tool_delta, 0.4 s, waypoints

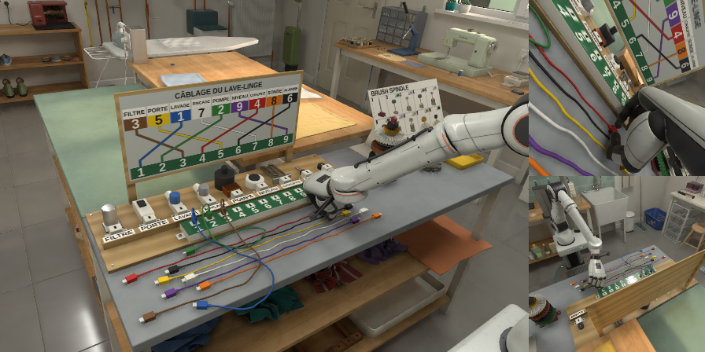R 229 720 1017, 28 89 34, -52 -16 84, 1, tips 24 49 155, 26 80 156, 9 62 99, -14 57 88, -30 57 79. Base. Camera 727, 3 51 86, 100 -6 0

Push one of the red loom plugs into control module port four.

R499497501510499496501t500500499i500505500m500498503r500500503l501499502 B500500500
